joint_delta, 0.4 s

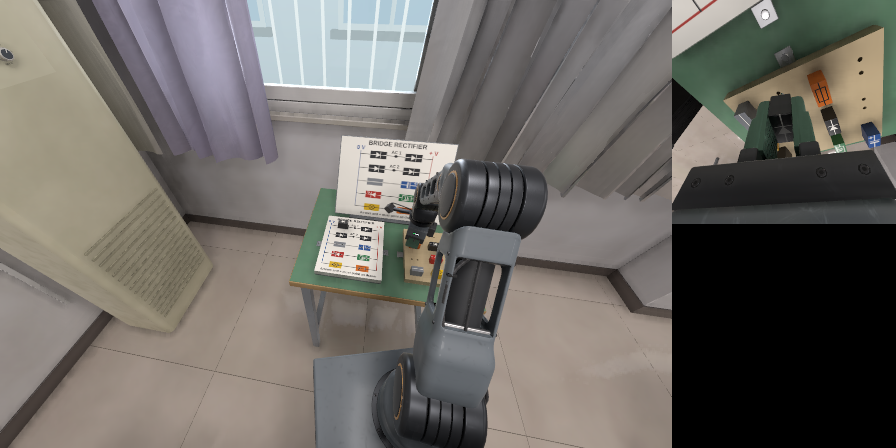R joints 18 29 106 0 44 -78, 484 -140 919, 1 0 -100, 86 -51 1, 18. Torso joints 501. Base. Camera 19 158 1529, 68 -7 -73, -10 -99 0

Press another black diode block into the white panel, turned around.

R457522447496532932491 B500500500
